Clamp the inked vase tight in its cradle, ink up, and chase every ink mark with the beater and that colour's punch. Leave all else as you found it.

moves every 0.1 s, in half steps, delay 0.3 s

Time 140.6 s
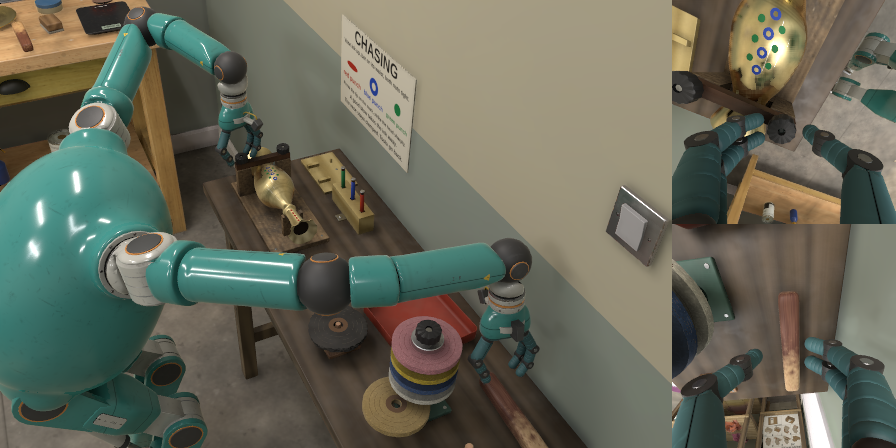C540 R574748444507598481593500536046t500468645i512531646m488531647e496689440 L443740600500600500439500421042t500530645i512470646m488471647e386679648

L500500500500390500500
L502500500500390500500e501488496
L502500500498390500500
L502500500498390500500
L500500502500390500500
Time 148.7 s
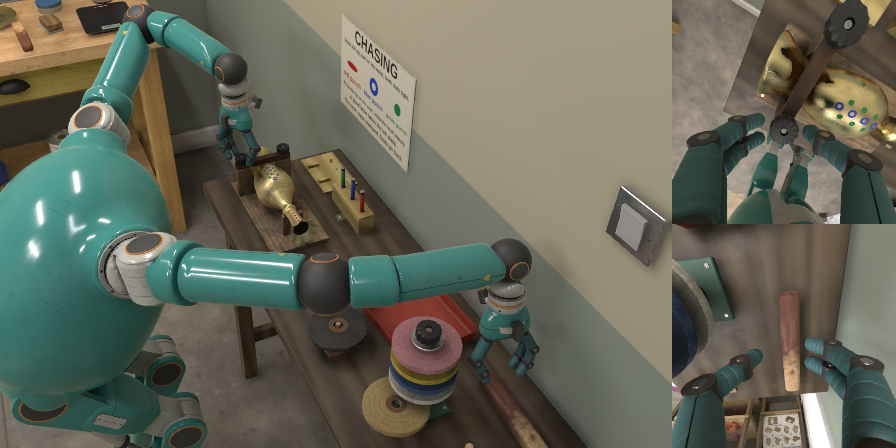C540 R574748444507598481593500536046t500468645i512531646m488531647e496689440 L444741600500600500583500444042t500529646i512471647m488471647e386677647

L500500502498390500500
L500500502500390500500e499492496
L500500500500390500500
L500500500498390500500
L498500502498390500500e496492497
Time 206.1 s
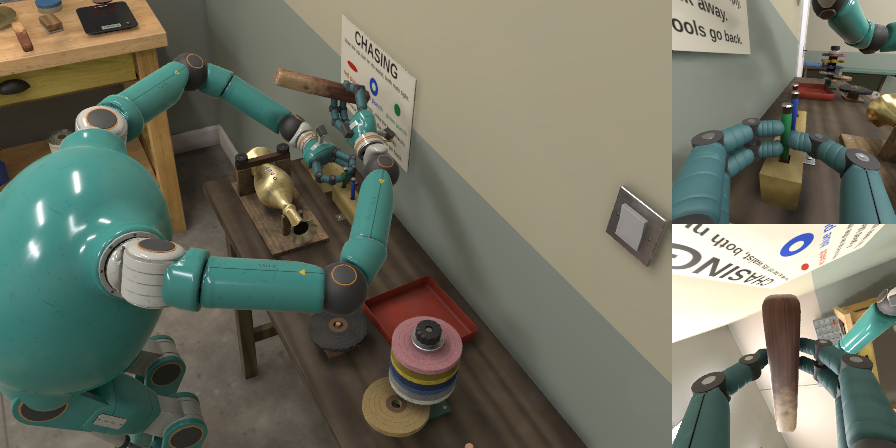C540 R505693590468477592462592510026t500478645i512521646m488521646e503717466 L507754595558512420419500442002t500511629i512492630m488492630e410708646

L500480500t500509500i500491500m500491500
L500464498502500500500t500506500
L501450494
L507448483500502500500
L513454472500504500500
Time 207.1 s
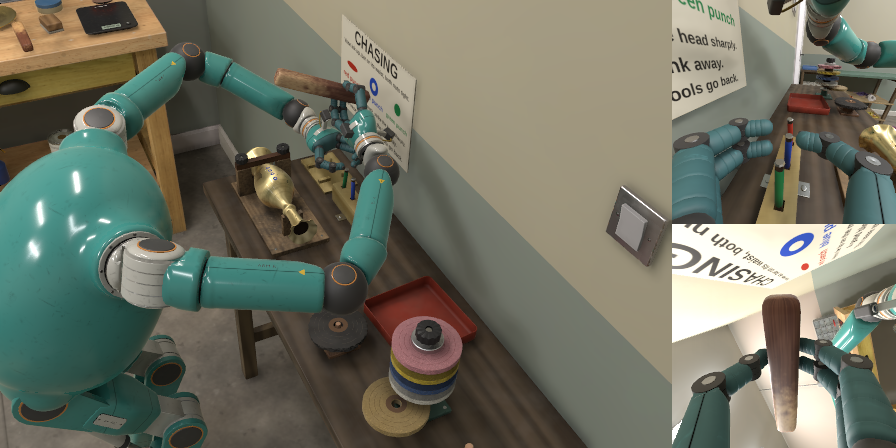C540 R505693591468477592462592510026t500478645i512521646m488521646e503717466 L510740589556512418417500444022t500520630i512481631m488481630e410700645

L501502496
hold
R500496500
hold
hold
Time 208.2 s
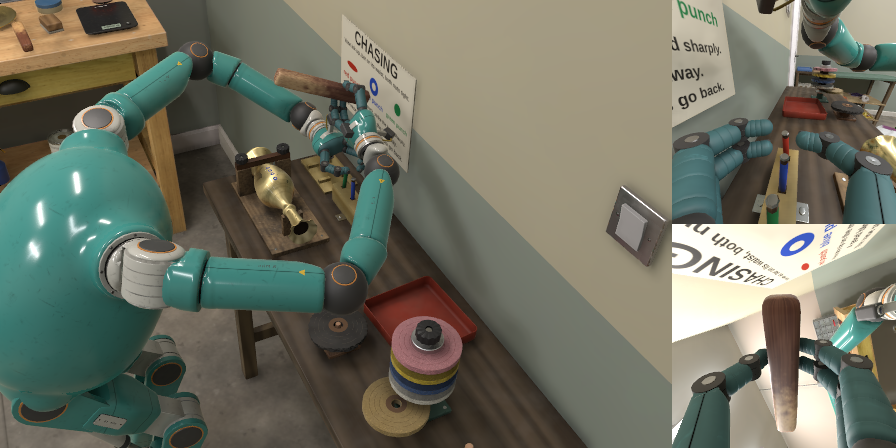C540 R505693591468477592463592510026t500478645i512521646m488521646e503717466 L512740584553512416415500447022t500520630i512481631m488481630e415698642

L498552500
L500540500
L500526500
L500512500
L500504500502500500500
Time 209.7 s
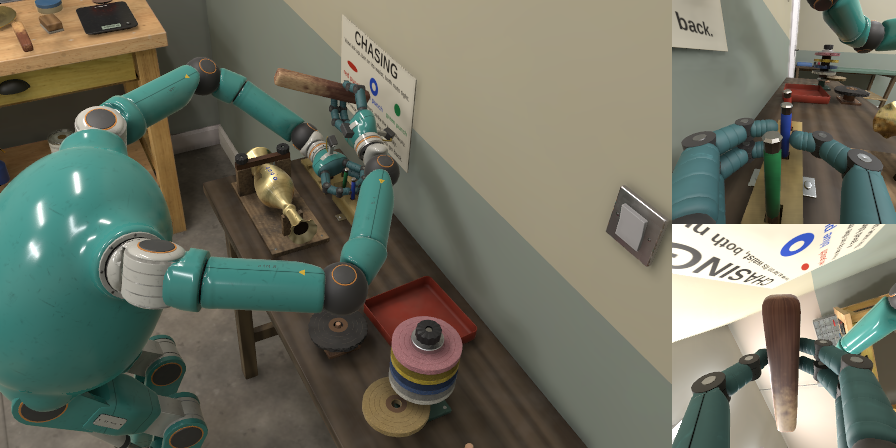C540 R505693591468477592463592510026t500478645i512521646m488521646e503717466 L512755584552512416415500447010t500514630i512487631m488487630e419708640

Lt500500499i500501499m500501500
Lt500493495i500505497m500505497
Lt500485490i500510494m500509494
Lt500481486i500514491m500513491
Lt500483488
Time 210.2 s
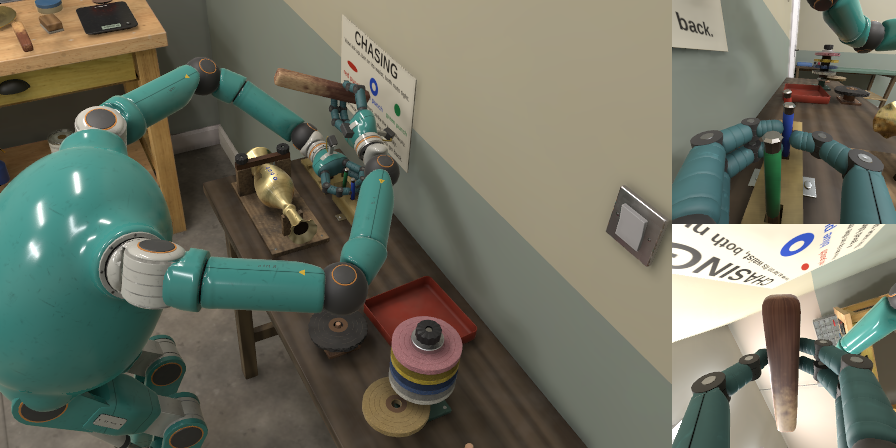C540 R505693591468477592463592510026t500478645i512521646m488521646e503717466 L512755584552512416415500447005t500514630i512491631m488492631e419708640

Lt500482487i500515490m500515490
Li500515491
hold
hold
R494496487504500499500 L500490500
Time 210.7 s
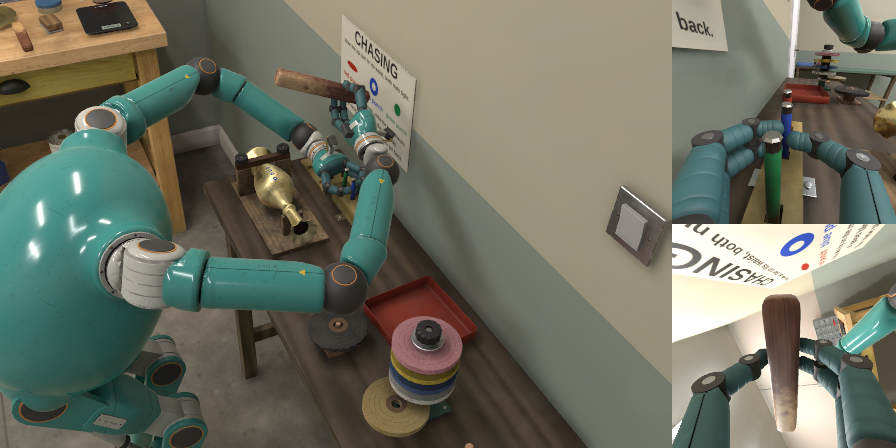C540 R505693591468477592463592510026t500478645i512521646m488521646e503717466 L512755584552512416415500447002t500511629i512492630m488492630e419708640

R489494470509502495500 L500476500
R483492443516504490500e492530448 L498456500
R478490424522508489500e486544435 L494442499500498500500
R481492432520508491500 L478430496504494499500
R487496453513506494500 L458424495510490500500
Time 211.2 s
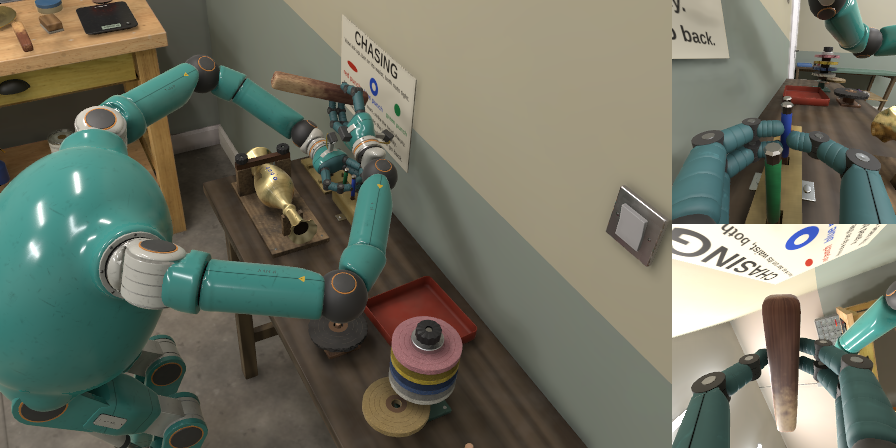C540 R503692586468474591465593514026t500478645i512521646m488521646e503719463 L512752584553512416415500447002t500511629i512492630m488492630e418706641

R493498479507504497500 L434422493514484500500
L414428492516480499500
R500498500 L402440490518478499500
L397450487520480499500
L395466487518482501500
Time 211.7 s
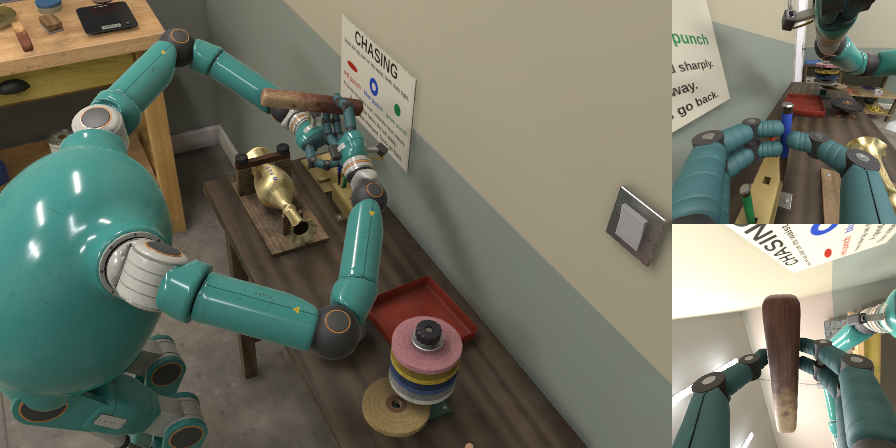C540 R500691573471465589472592528026t500478645i512521646m488521646e499728450 L502732583561518423421505439002t500511629i512492630m488492630e404692646

L397480487512486500500
L411498490506494501500t500482487i500514492m500516489
L428512492504498501500
L456520495
L478518498
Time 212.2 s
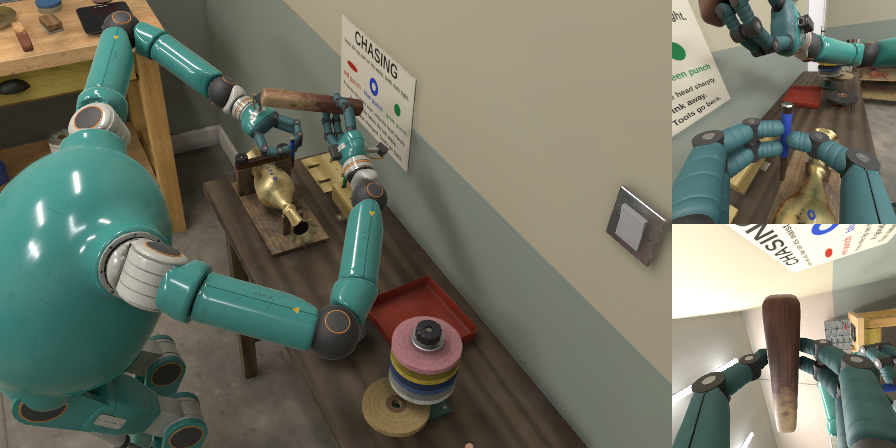C540 R500691573471464589472592528026t500478645i512521646m488521646e499728450 L475722580573528438433516428002t500511629i512492630m488492630e372683651

L494512499
hold
hold
hold
hold
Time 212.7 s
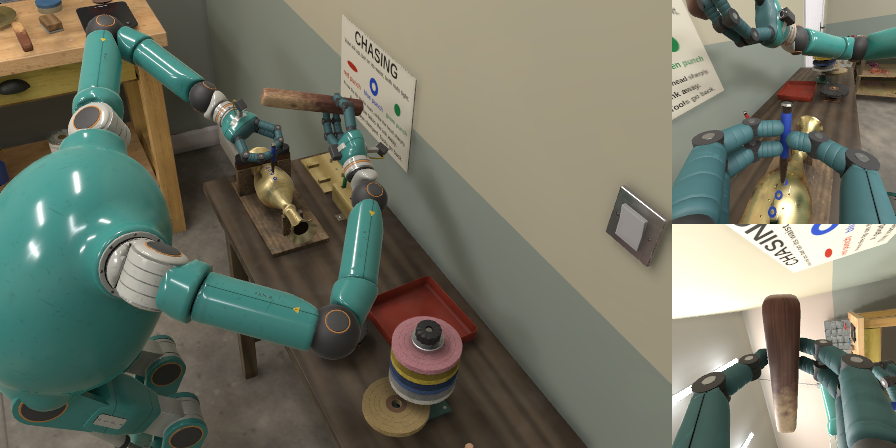C540 R500691573471465589472592528026t500478645i512521646m488521646e499728451 L466726580574529439433516427002t500510629i512492631m488492630e361685650

L500502498498502500500
L502506498496502497500
L502510498495502495500
L502512498495502495500
L502510498495500495500
L502506498
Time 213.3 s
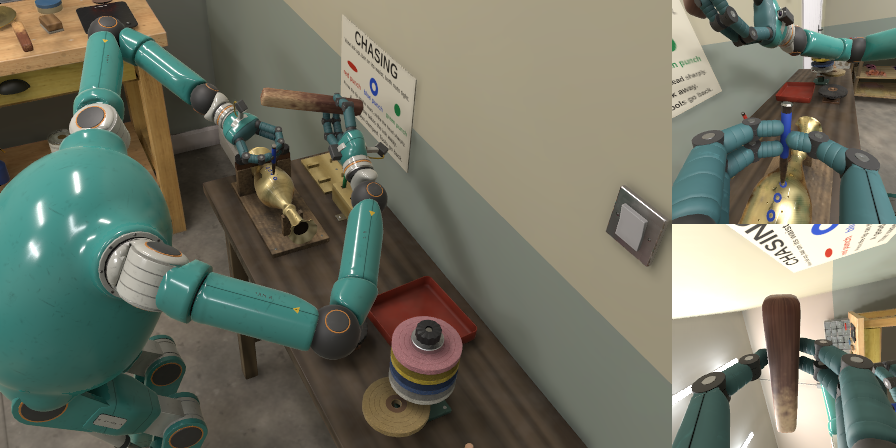C540 R500691573471465589472592528026t500478645i512521646m488521646e499728451 L466727579573527437432516428002t500510629i512492631m488492630e362686651

L500506500
L500504500
L500504500
L500506502
L500500500
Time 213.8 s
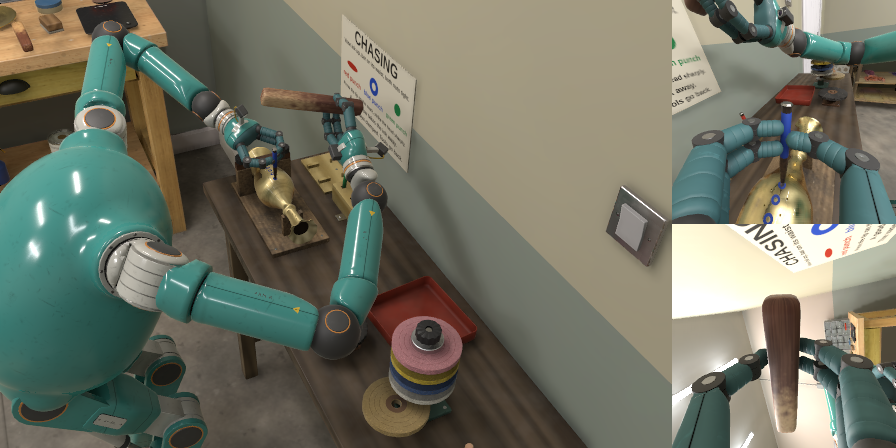C540 R500691573471465589472592528026t500478645i512521646m488521646e499728451 L467729579574523436433515428002t500510629i512492631m488492630e363690652

L500500502
hold
hold
L500500500
hold
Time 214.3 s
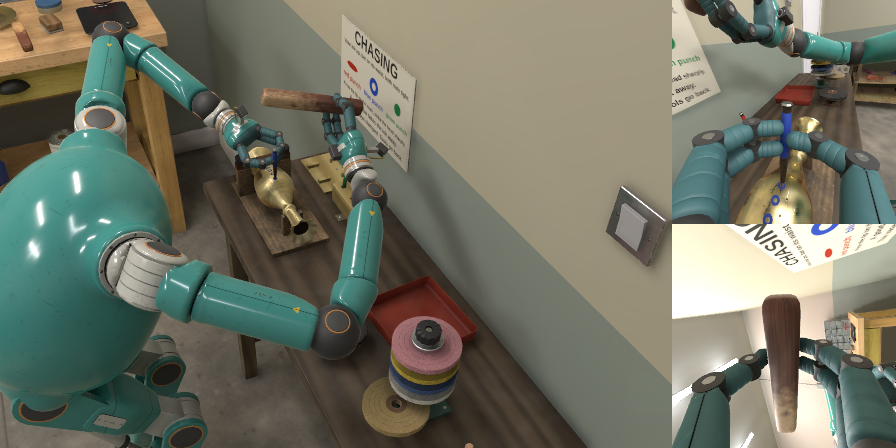C540 R500691573471465589472592528026t500478645i512521646m488521646e499728451 L467729579574523436433515428001t500510629i512492631m488492630e363690652

L500498500
R500500500 L500492500t500483488i500514491m500516488
L498490500500502498500
R500502498
R500502498500500502500 L497502504
R500502498 L499506504
R495550517496500485500 L499508504
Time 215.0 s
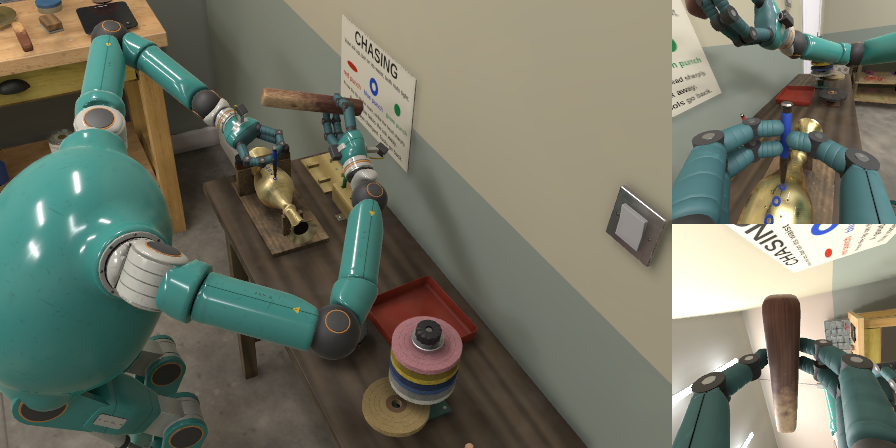C540 R500691573471465589472592528026t500478645i512521646m488521646e499728451 L467727579574523436433516428001t500510629i512492631m488492630e363689652

R486668565489504444500
R482674572489504442500 L500504500
R494470509502498511500e505490509
R507310455511496560500e513442472
R502354460507496546500
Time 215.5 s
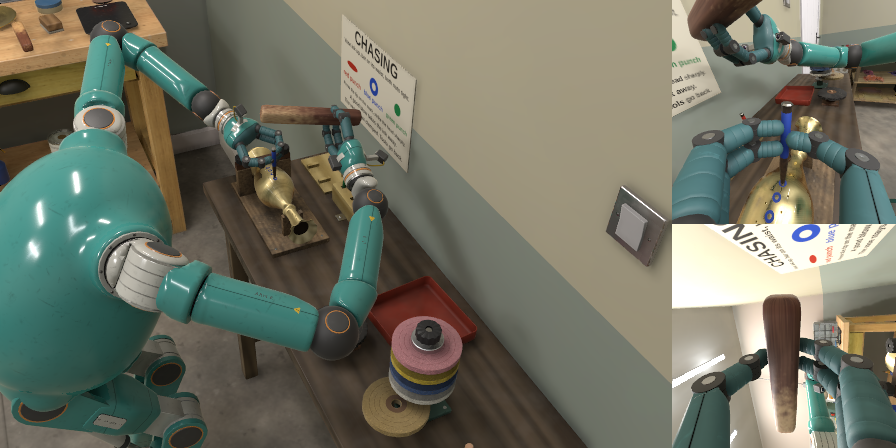C540 R499707579467473590490596524026t500478645i512521646m488521646e499733454 L466729579573522436432516428001t500510629i512492631m488492630e363690652

R500458488
hold
hold
R501500496 L500496502
R503502492 L500490500
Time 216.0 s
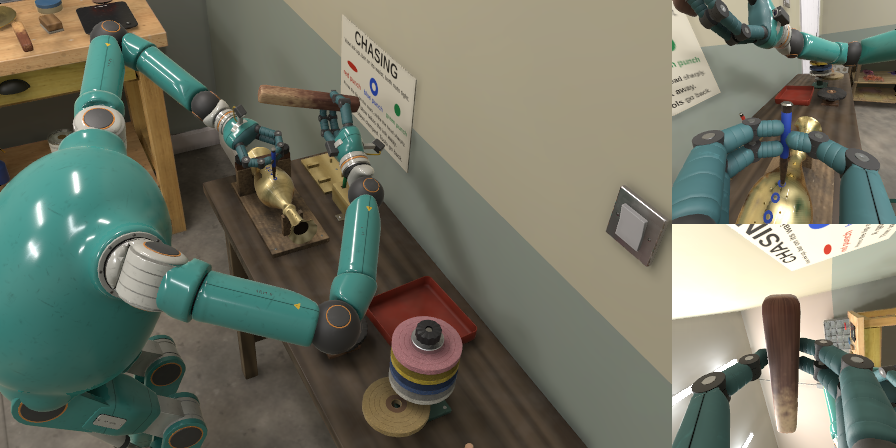C540 R499691576471465589472592527026t500478645i512521646m488521646e500728453 L466729579573522436432516428001t500510629i512492631m488492630e363690652

R506504491 L502490500498500498500
R504504490
R504502490 L500504502
R502524498499502492500 L500510502
R493630543493504454500
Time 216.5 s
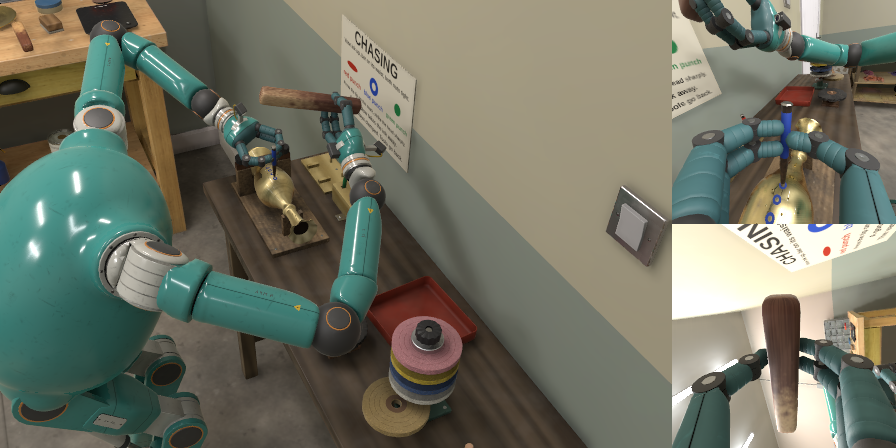C540 R499691575471465589472592527026t500478645i512521646m488521646e500729452 L467727579574522436432516428001t500510629i512492631m488492630e362689652

R483706580487504429500e494550560 L500504500
R490544535496500485500e502506525
R504330464509496556500e510452473
R504326450509496556500
R499434480t500530486i500474489m500477492
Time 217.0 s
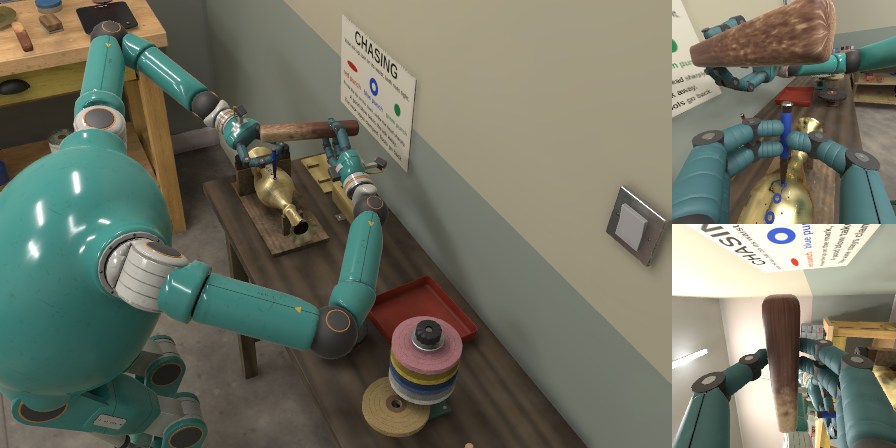C540 R498716582464478591500597523026t500478645i512521646m488521646e498735458 L467729579574521436432516428001t500510629i512492631m488492630e363690652

R502494500
hold
L500500502500500500500
R494496509496500499500 L499494506498502498500
R491492519490500496500 L496488510494504497500
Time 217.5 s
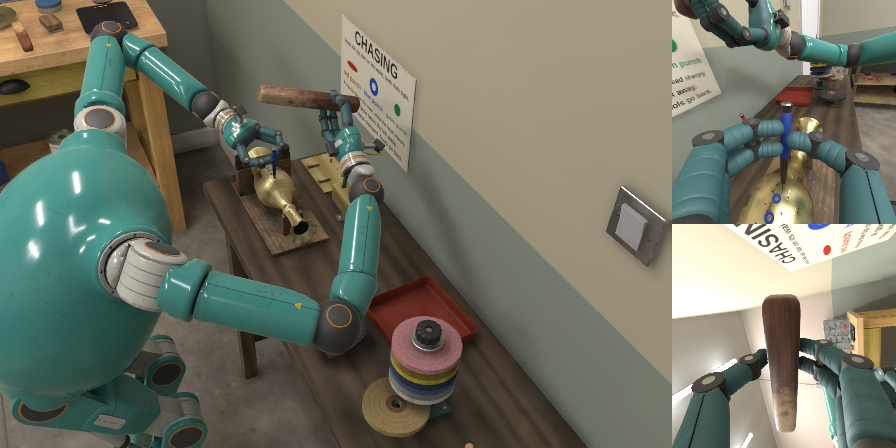C540 R499691577471465589472592527026t500477645i512521646m488521646e500728454 L467729579574521436432516428001t500510629i512492631m488492630e363690652

R488488522489500494500 L494488515487510494500t500483489i500515490m500517487
R488490522489502494500 L488492522483514493500
R488490522489502494500 L488496526481514493500
R488488522487500494500 L488498524483514493500
R489488520487500494500 L494506515488508496500
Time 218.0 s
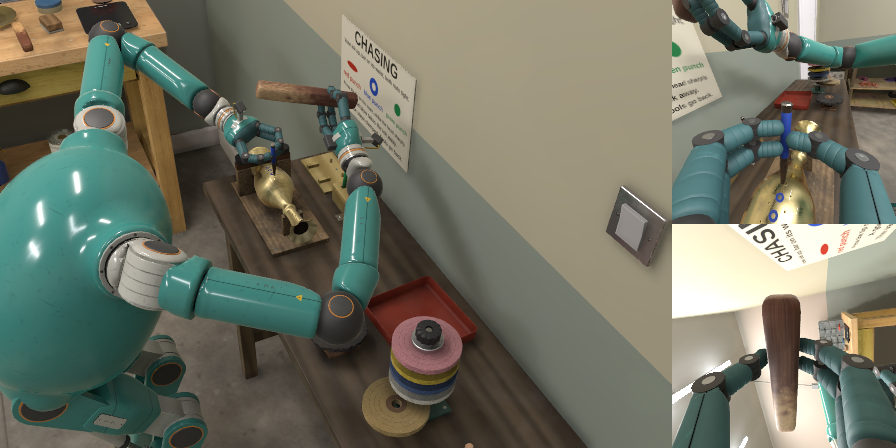C540 R497690580470470591475594522026t500477645i512521646m488521646e501723455 L466727581572516432430514430001t500510629i512492631m488492630e362690652

R490512523488500488500 L499510506496504497500
R494630539485498453500 L500508500
R496714548485496429500e499552542
R494552523496500485500e501512520
R489326492511504555500e503448494
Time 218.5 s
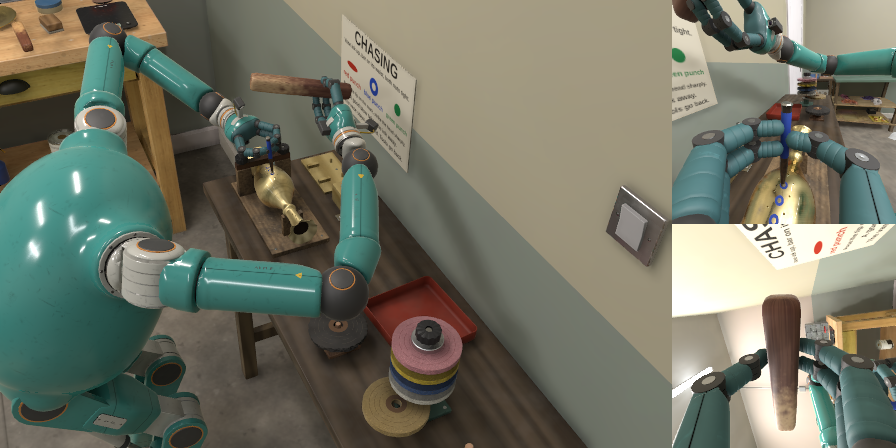C540 R494689586468483593483598512026t500477645i512521646m488521646e503711458 L463727586565505424424509435001t500510629i512492631m488492630e362691652

R489320482509504554500m500476490
R495430491502500523500
R504494501
R502500500502500502500
hold
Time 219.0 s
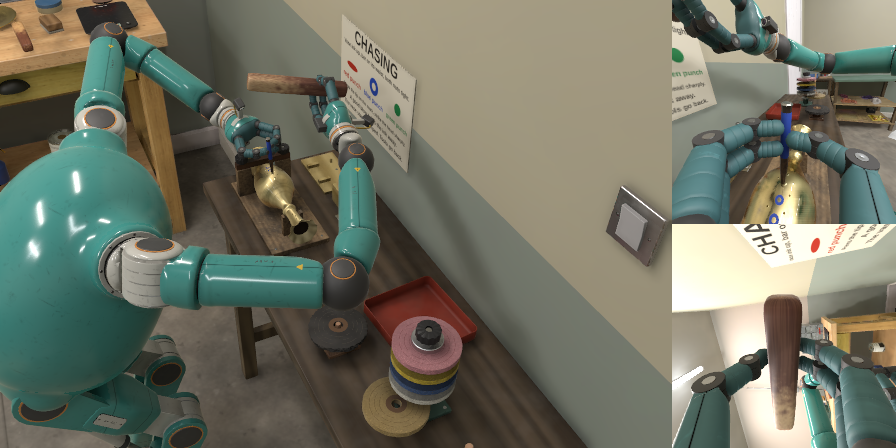C540 R492688590468484594484598511026t500478645i512521646m488521647e503709462 L463727586565505424424510435001t500511629i512492631m488492630e362691652

hold
R494498511496500497500 L497496506496500499500
R491496519490500496500 L494492515492502497500
R486494522488500496500 L488494526485508492500
R489494520488502496500 L484500534482510489500
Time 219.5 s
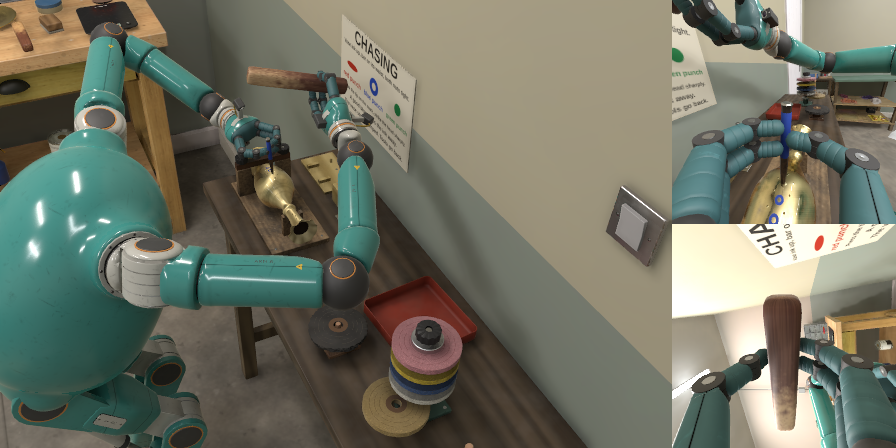C540 R492687590469483594481598512026t500478645i512521646m488521646e503710462 L463727586565505424424509435001t500511629i512492631m488492630e362691652

R491496521489502494500 L490508523485506494500
R493516521488500488500 L497510508494502497500
R501634520483492453500 L500508498
R509716520483486430500
R499554516496496487500e501514518
